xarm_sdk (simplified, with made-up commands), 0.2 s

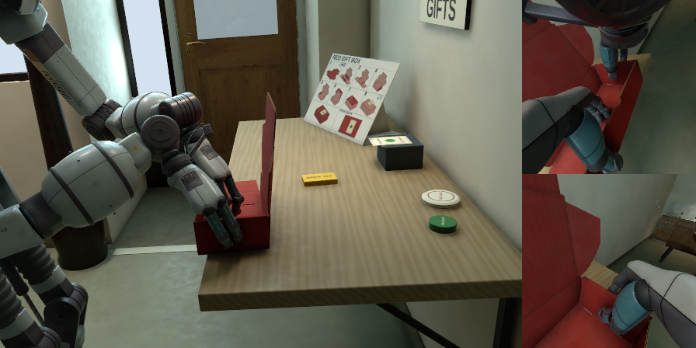R 583 -133 44, 35 13 -93, 36 -93 1, 11, tips 31 42 151, 30 76 153, 6 71 151. L 522 30 27, -9 5 -99, -81 58 10, 80, tips 21 -8 153, 30 -109 154, 6 -108 154. Base. Camera 700 -1012 517, -4 93 -36, 100 2 -7
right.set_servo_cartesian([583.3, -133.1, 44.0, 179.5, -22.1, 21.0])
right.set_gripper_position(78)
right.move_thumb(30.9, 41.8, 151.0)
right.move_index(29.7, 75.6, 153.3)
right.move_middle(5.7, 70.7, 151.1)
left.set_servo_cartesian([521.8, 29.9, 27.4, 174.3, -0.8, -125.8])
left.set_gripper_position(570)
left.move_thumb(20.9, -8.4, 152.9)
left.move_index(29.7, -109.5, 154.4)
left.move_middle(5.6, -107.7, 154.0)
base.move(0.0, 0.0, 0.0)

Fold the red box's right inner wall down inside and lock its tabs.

right.set_servo_cartesian([584.3, -140.2, 34.9, 179.2, -21.4, 20.9])
right.set_gripper_position(73)
right.move_thumb(30.9, 40.8, 151.0)
right.move_index(29.7, 76.6, 153.3)
right.move_middle(5.7, 71.7, 151.1)
left.set_servo_cartesian([518.8, 34.8, 3.6, 169.3, 0.0, -125.3])
left.set_gripper_position(574)
left.move_thumb(21.0, -8.2, 152.8)
left.move_index(28.7, -103.5, 155.4)
left.move_middle(5.1, -113.2, 154.9)
base.move(0.0, -0.1, 0.0)
